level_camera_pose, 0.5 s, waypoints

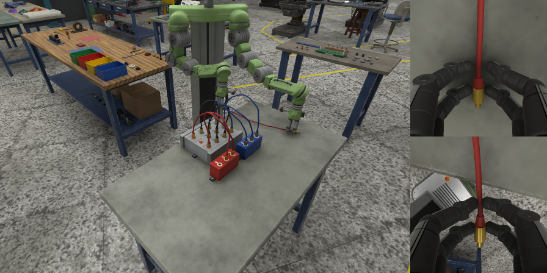R 101 795 1371, -1 100 1, -48 0 -88, 2, tips 18 -7 146, 18 11 147, -18 15 146, -18 -11 145. L 510 837 1163, 2 100 -1, 45 0 89, 13, tips 19 15 147, 18 -14 146, -18 -16 147, -18 16 147. Base. Camera 852, 0 60 80, 100 1 0
R525699593499600501452500412002t500500500i500500500m500500500r500500500 L628709541502600499545500589013t500500500i500500500m500500500r500500500 B500500500

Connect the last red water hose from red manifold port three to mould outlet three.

R525699593499600501452500412000t500544462i500443441m500444447r500553448 L627710541502600499546500589000t500491500i500509500m500501500r500500499
